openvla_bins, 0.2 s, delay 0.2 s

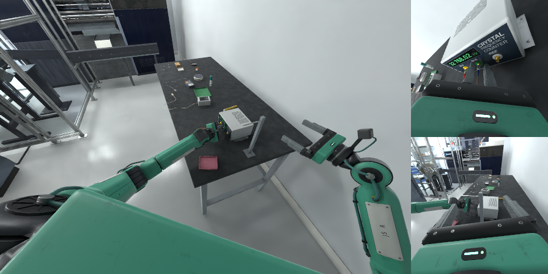R 330 -22 499, -55 -56 61, 82 -50 29, 110. L 108 -53 887, 64 -26 73, 23 96 14, 20. Camera 656, 0 -68 -74

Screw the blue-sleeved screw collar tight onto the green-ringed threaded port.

128 128 128 128 128 128 255 127 126 129 65 145 112 47
